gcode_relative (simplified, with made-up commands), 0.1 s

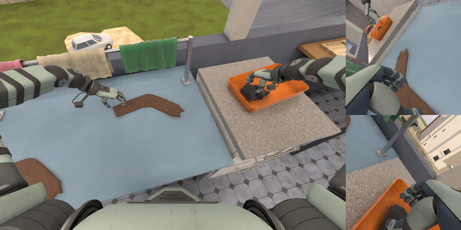R 589 -368 986, 1 1 -100, 93 37 1, 46, tips 13 13 104, 17 71 106, 3 73 105, -10 73 102. L 530 268 930, 0 0 -100, -23 97 0, 52, tips 12 -7 104, 18 -71 105, 3 -72 105, -10 -72 102. Base. Head 0 57. Camera 125 0 1477, 54 0 -84, 0 -100 0

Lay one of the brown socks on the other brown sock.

T1 G91 G1 X-2.2 Y19.1 Z-0.9 A-0.1 B-0.2 C2.4 S51.9
T2 G91 G1 X3.9 Y1.1 Z-4.2 A0.0 B0.0 C0.0 S51.6
